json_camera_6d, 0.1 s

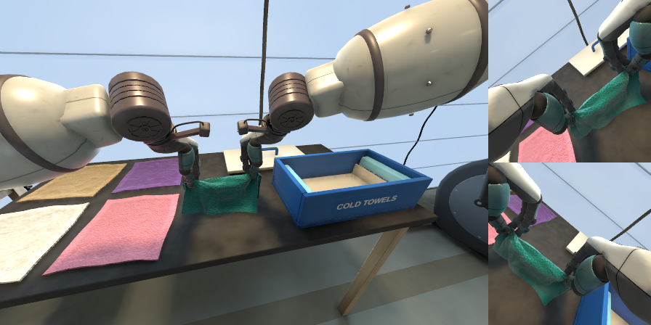R 26 31 511, 0 88 48, -37 -44 81, 0, tips 23 52 151, 31 71 154, 7 68 152. L -155 51 474, 0 88 48, 7 47 -88, 1, tips 22 -50 151, 31 -72 154, 6 -71 153. Base. Head -11 29. Camera 408, 0 -88 -48
{"right": {"position": [0.026, 0.031, 0.511], "rotation": [-0.927, 0.184, -0.326, -0.374, -0.444, 0.814], "gripper": 0.000, "thumb": [0.023, 0.052, 0.151], "index": [0.031, 0.071, 0.154], "middle": [0.007, 0.068, 0.152]}, "left": {"position": [-0.155, 0.051, 0.474], "rotation": [0.998, -0.033, 0.062, 0.070, 0.474, -0.878], "gripper": 0.001, "thumb": [0.022, -0.050, 0.151], "index": [0.031, -0.072, 0.154], "middle": [0.006, -0.071, 0.153]}, "base": [0.000, 0.000, 0.000], "head": [-0.200, 0.499]}

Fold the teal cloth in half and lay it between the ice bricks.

{"right": {"position": [0.026, 0.030, 0.510], "rotation": [-0.927, 0.184, -0.326, -0.374, -0.444, 0.814], "gripper": 0.000, "thumb": [0.025, 0.076, 0.140], "index": [0.029, 0.051, 0.146], "middle": [0.007, 0.061, 0.149]}, "left": {"position": [-0.155, 0.050, 0.473], "rotation": [0.998, -0.033, 0.062, 0.070, 0.474, -0.878], "gripper": 0.000, "thumb": [0.025, -0.076, 0.139], "index": [0.029, -0.052, 0.146], "middle": [0.006, -0.062, 0.149]}, "base": [0.000, 0.000, 0.000], "head": [-0.201, 0.499]}
